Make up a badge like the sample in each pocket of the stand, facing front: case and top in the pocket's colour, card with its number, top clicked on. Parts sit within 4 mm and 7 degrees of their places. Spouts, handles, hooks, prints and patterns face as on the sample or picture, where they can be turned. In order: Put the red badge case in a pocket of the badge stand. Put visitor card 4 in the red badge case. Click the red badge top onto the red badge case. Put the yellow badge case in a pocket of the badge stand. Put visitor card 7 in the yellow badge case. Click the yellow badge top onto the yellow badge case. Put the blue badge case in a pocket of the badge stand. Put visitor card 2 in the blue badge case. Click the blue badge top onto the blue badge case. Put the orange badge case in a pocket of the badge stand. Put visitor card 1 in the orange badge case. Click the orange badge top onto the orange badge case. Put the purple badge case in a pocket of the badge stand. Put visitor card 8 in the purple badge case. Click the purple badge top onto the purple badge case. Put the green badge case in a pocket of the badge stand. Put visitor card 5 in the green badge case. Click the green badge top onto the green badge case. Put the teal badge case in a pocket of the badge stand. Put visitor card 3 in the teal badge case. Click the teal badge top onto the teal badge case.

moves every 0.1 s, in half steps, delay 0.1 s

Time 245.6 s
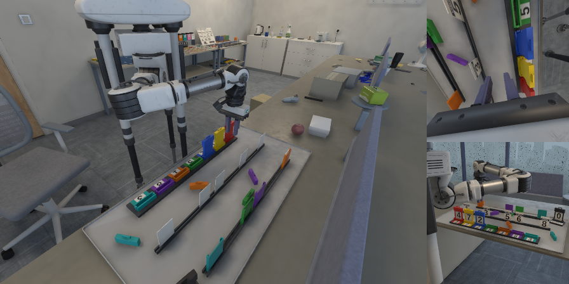C534 R528606424500600500420500560026e448558385

R604510486e588494519
R602510485
R602514485498500500500
R602516485
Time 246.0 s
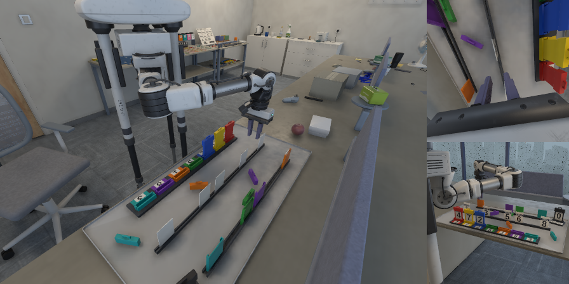C534 R551608421500600501421499561026e467558390

R602518485
R600520485e584504543
R598524484
R588528486
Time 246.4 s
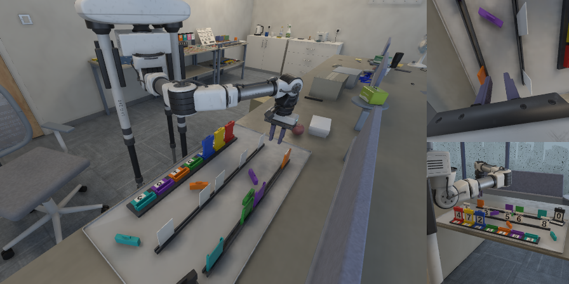C534 R573612419499600501421499561026e485560399

R573532488
R543532492
R517526496
R505516497
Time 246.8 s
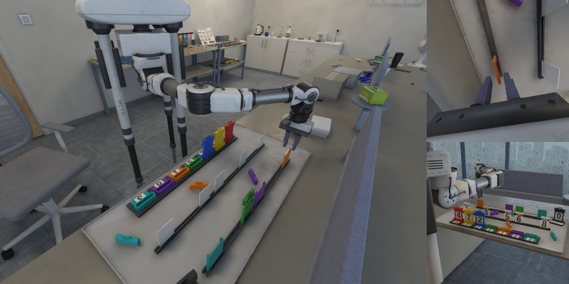C534 R583618417500600501421499561026e494564406

R500506498
hold
hold
R500500500
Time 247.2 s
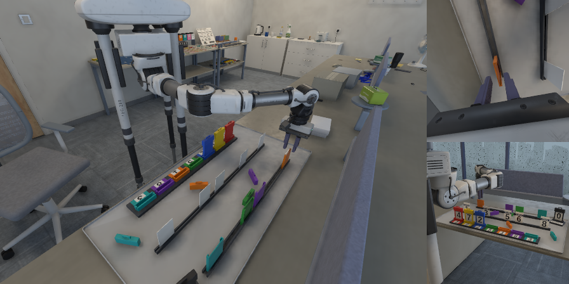C534 R583619417500600500421500561026e494564405

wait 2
R500508500
R499516498
R499524498e499506498
R498528500e500508498
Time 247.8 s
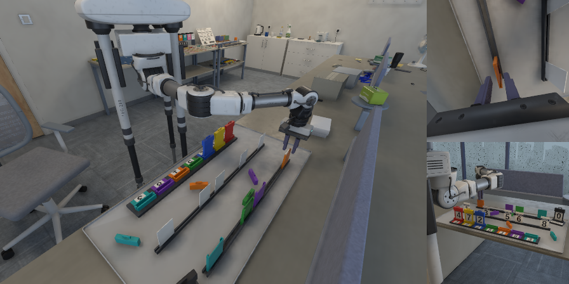C534 R583622417500600500421500561026e493566405

R500526502e500506498
R500522500500500500480e498508500
R500510498e498504500
R500506500e498504500
